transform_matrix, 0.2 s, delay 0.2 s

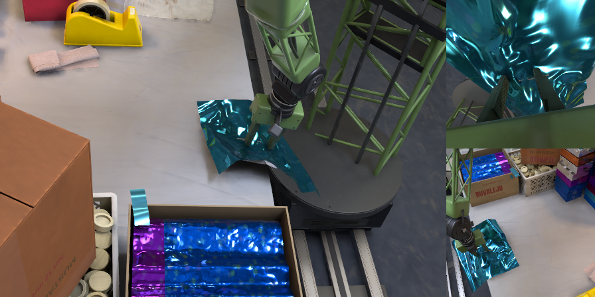R 564 0 749, 14 -14 -98, 70 -68 20, 48. Base. Camera 1455 486 1821, -56 -37 -74, -65 75 13
matrix: 0.696 0.704 0.141 0.564 0.718 -0.683 -0.136 0.000 0.001 0.196 -0.981 0.749; gripper: 0.048
base: 0.000 0.000 0.000

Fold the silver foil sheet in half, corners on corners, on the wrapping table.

matrix: 0.695 0.657 0.290 0.564 0.719 -0.636 -0.281 0.000 0.000 0.404 -0.915 0.742
